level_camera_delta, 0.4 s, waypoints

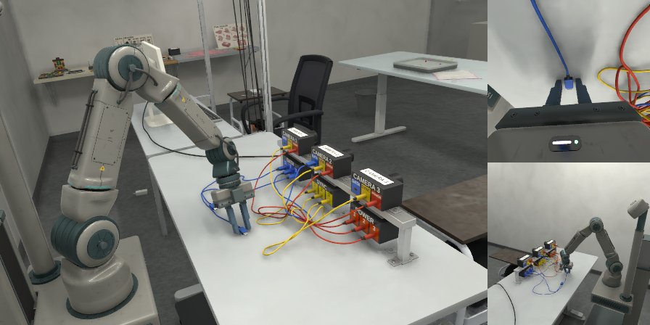R -60 594 911, 18 93 -33, 88 0 47, 27. Base. Camera 609, -4 40 92, 100 9 0

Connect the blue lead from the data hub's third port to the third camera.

R500500500500500500473 B500500500
